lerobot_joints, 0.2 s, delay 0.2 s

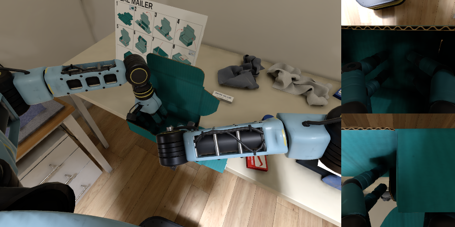R joints 86 -1 -109 105 44 -93 31, 422 58 809, 66 -9 -75, 14 99 0, 32, tips 19 -24 131, 19 24 131, -19 19 130, -19 -28 131. L joints 70 59 -81 110 86 -79 -50, 432 202 800, -3 -18 -98, 16 97 -18, 27, tips 19 21 130, 19 -23 131, -19 -23 131, -19 21 130. Torso joints 610. Base. Head 20 52. Camera 120 25 1304, 58 21 -79, 34 -94 0
{"right_j1.pos": 85.9, "right_j2.pos": -0.9, "right_j3.pos": -109.3, "right_j4.pos": 105.4, "right_j5.pos": 44.1, "right_j6.pos": -93.2, "right_j7.pos": 31.1, "right_grip.pos": 29, "right_thumb_x.pos": 18.6, "right_thumb_y.pos": -24.2, "right_thumb_z.pos": 130.8, "right_index_x.pos": 18.6, "right_index_y.pos": 23.9, "right_index_z.pos": 130.9, "right_middle_x.pos": -18.6, "right_middle_y.pos": 18.7, "right_middle_z.pos": 130.1, "right_ring_x.pos": -18.6, "right_ring_y.pos": -28.0, "right_ring_z.pos": 131.0, "left_j1.pos": 70.1, "left_j2.pos": 59.2, "left_j3.pos": -81.3, "left_j4.pos": 110.0, "left_j5.pos": 85.7, "left_j6.pos": -79.0, "left_j7.pos": -50.0, "left_grip.pos": 24, "left_thumb_x.pos": 18.5, "left_thumb_y.pos": 20.6, "left_thumb_z.pos": 130.3, "left_index_x.pos": 18.6, "left_index_y.pos": -22.6, "left_index_z.pos": 131.1, "left_middle_x.pos": -18.6, "left_middle_y.pos": -22.6, "left_middle_z.pos": 131.1, "left_ring_x.pos": -18.6, "left_ring_y.pos": 21.1, "left_ring_z.pos": 130.0, "t1.pos": 610.2, "forward.pos": 0.0, "left.pos": 0.0, "turn_left.pos": 0.0, "pan.pos": 20.1, "tilt.pos": 52.0}

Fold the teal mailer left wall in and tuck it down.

{"right_j1.pos": 88.3, "right_j2.pos": -0.3, "right_j3.pos": -104.9, "right_j4.pos": 109.6, "right_j5.pos": 47.6, "right_j6.pos": -97.3, "right_j7.pos": 31.0, "right_grip.pos": 46, "right_thumb_x.pos": 18.7, "right_thumb_y.pos": -34.2, "right_thumb_z.pos": 131.4, "right_index_x.pos": 18.6, "right_index_y.pos": 33.4, "right_index_z.pos": 131.4, "right_middle_x.pos": -18.6, "right_middle_y.pos": 31.9, "right_middle_z.pos": 130.9, "right_ring_x.pos": -18.6, "right_ring_y.pos": -33.0, "right_ring_z.pos": 131.0, "left_j1.pos": 68.8, "left_j2.pos": 59.6, "left_j3.pos": -81.6, "left_j4.pos": 109.0, "left_j5.pos": 86.2, "left_j6.pos": -76.9, "left_j7.pos": -51.6, "left_grip.pos": 30, "left_thumb_x.pos": 18.6, "left_thumb_y.pos": 26.6, "left_thumb_z.pos": 131.2, "left_index_x.pos": 18.6, "left_index_y.pos": -22.9, "left_index_z.pos": 131.1, "left_middle_x.pos": -18.6, "left_middle_y.pos": -23.6, "left_middle_z.pos": 131.3, "left_ring_x.pos": -18.6, "left_ring_y.pos": 25.1, "left_ring_z.pos": 132.0, "t1.pos": 609.2, "forward.pos": -0.1, "left.pos": -0.1, "turn_left.pos": 0.0, "pan.pos": 20.1, "tilt.pos": 52.0}
